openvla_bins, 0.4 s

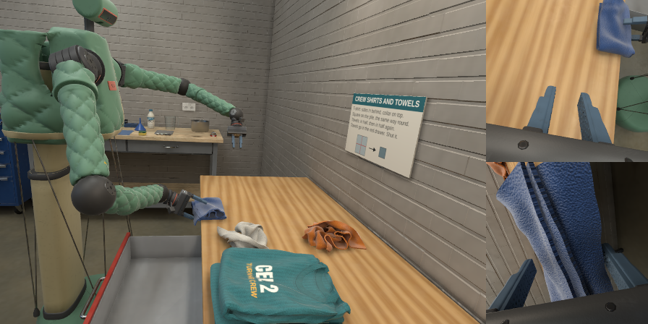R -206 232 1400, 87 42 24, -46 87 16, 84. L -34 -90 1696, 3 93 -36, -99 -3 -15, 30. Base. Camera 1387, 7 -97 -24

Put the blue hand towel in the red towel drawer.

129 118 125 127 128 128 144 128 128 128 128 128 128 69 128 128 128
